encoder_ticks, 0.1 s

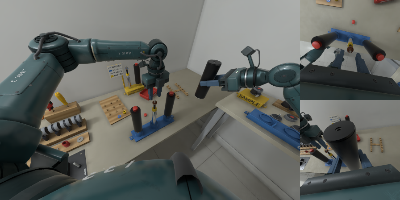R joints 52 45 -35 106 83 -62 -14, 542 -122 357, 46 73 -51, 84 -54 0, 49. L joints 102 28 -98 93 -80 87 -70, 475 95 279, 0 0 -100, 71 -70 0, 36. Torso joints 379. Base. Head 15 43. Camera 109 21 602, 70 19 -69, 26 -97 0
2645,2558,1645,3257,2996,1341,1891,49,3205,2366,935,3110,1141,3042,1248,36,379,0,0,2048,2220,2542

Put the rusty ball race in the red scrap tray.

2645,2559,1647,3258,2996,1342,1892,39,3183,2365,924,3114,1120,3021,1253,36,379,0,0,2048,2218,2542
